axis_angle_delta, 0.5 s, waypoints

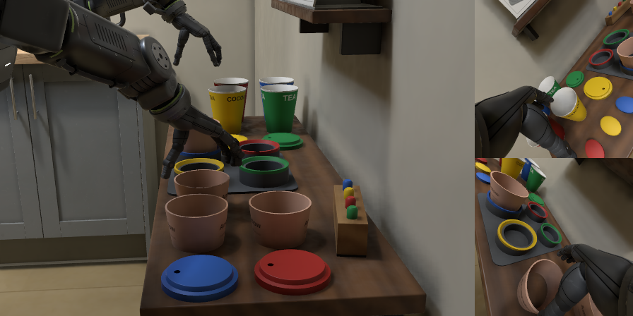R 479 -183 72, 0 0 -100, 87 49 0, 81, tips 13 -21 98, 18 99 98, 3 100 100, -10 101 96, -24 98 78. L 484 333 172, 0 0 -100, -97 26 0, 81, tips 13 10 103, 18 -89 104, 3 -90 105, -11 -90 102, -24 -88 86. Base. Camera 472 -1075 370, 7 95 -30, 100 -8 -1

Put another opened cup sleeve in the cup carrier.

right position: 0.0 0.1 -2.5; rotation: -0.73 0.55 0.42 0.1; thumb: 0.0 0.1 0.0; index: 0.0 0.0 0.0; middle: 0.0 0.0 0.0; ring: 0.0 0.0 0.0; little: 0.0 0.0 0.0
left position: 0.0 0.0 0.0
base: 0.0 0.0 0.0
